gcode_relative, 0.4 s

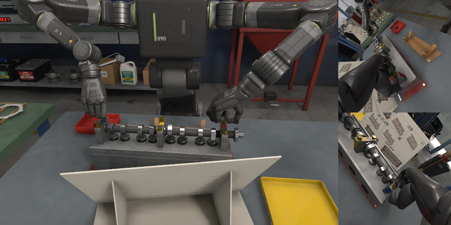R 419 -191 160, -1 -1 -100, 91 42 -1, 9, tips 18 30 107, 18 64 108, 7 44 72, -10 40 62, -22 39 56. L 418 202 160, 0 1 -100, 10 100 1, 10, tips 18 -29 106, 18 -64 108, 7 -44 72, -10 -40 63, -22 -40 56. Base. Camera 1079 128 582, -86 -13 -50, -13 99 -2

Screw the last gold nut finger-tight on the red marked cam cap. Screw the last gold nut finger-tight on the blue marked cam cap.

T1 G91 G1 X1.0 Y1.2 Z0.2 A-0.1 B-0.1 C22.7 S8.7
T1 M100 (middle) 0.0 -0.9 1.2
T1 M100 (ring) 0.1 -0.2 3.1
T1 M100 (little) 0.9 -0.1 2.7
T2 G91 G1 X0.8 Y2.2 Z-0.3 A0.0 B0.2 C22.8 S9.7
T2 M100 (ring) 0.0 0.1 1.2
T2 M100 (little) -0.2 0.4 0.9
